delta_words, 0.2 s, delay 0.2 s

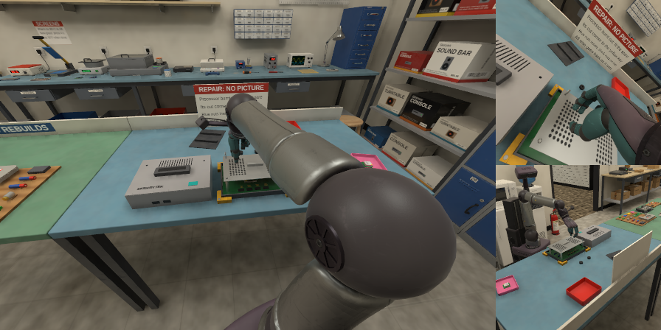R -42 365 531, 0 100 -1, -13 1 99, 23, tips 15 29 124, 24 66 125, 6 66 125, -10 40 66, -21 39 59. Base. Head -24 37. Camera 1341, 0 60 80, 100 0 0

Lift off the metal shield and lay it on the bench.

R right 70 down 1 away 9 tipaway 0 open 3t500498501i500501500m500501500r500501500l500500500 B500500500
